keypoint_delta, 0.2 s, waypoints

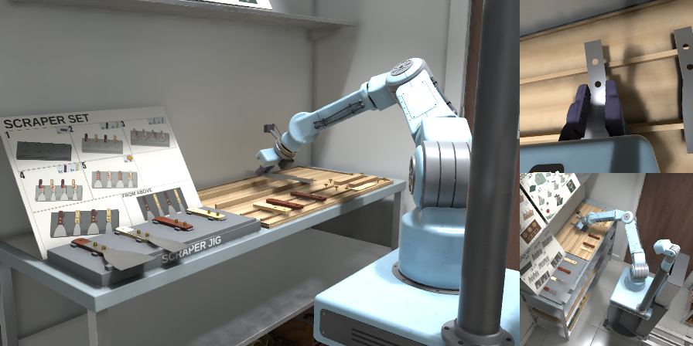R 16 299 1498, -54 71 45, 65 1 76, 20. Base. Camera 363, 0 20 98, 100 0 0

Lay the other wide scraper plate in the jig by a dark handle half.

R488484466513500515487500484 B500500500
